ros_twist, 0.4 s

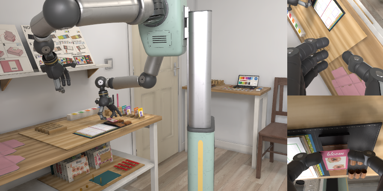R 464 -320 840, -19 8 -98, -42 -91 0, 38, tips 0 -29 129, 23 89 139, 0 27 131, -23 89 139. L 490 154 1120, 7 -61 -79, -23 76 -60, 22, tips 0 21 145, 23 -19 146, 0 -19 146, -23 -19 147. Base. Camera -152 1266 1300, 23 -95 -19, -97 -23 -3

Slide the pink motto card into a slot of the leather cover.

right_twist: {linear: {x: 0.002, y: 0.003, z: -0.003}, angular: {x: 0.01, y: 0.02, z: 0.00}}
right_gripper: {position: 0.023}
right_thumb: {thumb_x: 0.000, thumb_y: 0.000, thumb_z: 0.000}
right_index: {index_x: 0.000, index_y: 0.003, index_z: -0.003}
right_middle: {middle_x: 0.000, middle_y: 0.000, middle_z: 0.000}
right_ring: {ring_x: 0.000, ring_y: 0.003, ring_z: -0.003}
left_twist: {linear: {x: -0.001, y: 0.000, z: 0.001}, angular: {x: 0.00, y: 0.00, z: 0.00}}
left_gripper: {position: 0.023}
left_thumb: {thumb_x: 0.000, thumb_y: 0.000, thumb_z: 0.000}
left_index: {index_x: 0.000, index_y: 0.000, index_z: 0.000}
left_middle: {middle_x: 0.000, middle_y: 0.000, middle_z: 0.000}
left_ring: {ring_x: 0.000, ring_y: 0.000, ring_z: 0.000}
cmd_vel: {linear: {x: 0.000, y: 0.000}, angular: {z: 0.000}}
